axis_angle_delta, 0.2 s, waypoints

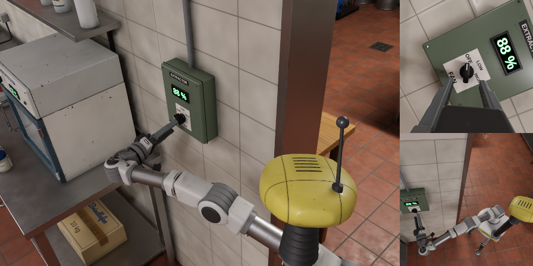R 499 472 1265, 81 -59 3, -32 -39 87, 45. Camera -528 244 2026, 79 11 -60, 8 -99 -7

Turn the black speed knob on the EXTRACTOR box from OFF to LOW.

position: 2.2 -0.9 0.4; rotation: 0.07 -0.24 -0.97 0.2; gripper: 3.1
